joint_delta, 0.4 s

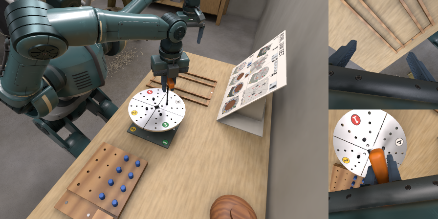R joints 142 0 -125 81 -32 77 107, 426 27 192, 0 1 -100, 78 63 1, 17. L joints 149 65 -125 105 -64 104 158, 381 349 203, 0 1 -100, -84 -54 -1, 106. Torso joints 257. Base. Camera 592 -429 617, -24 62 -75, 91 41 5

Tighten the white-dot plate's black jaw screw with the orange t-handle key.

R511495495489514511608483 L500499500499501501500500 B500500500
